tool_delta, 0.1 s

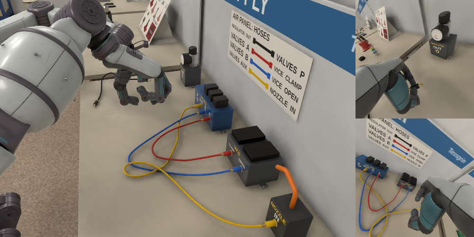R -87 393 638, 0 100 0, 100 0 7, 14, tips 24 34 133, 26 82 135, 8 54 93. L -159 619 1215, 14 98 -17, -15 -14 -98, 0, tips 24 -43 133, 27 -70 135, 9 -55 79. Base. Camera 678, 0 56 83, 100 1 0

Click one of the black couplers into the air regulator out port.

R500500500500500500501t500500500i500500500m500500500 L509483500502502481501t503486494i503515491m500500500 B500500500
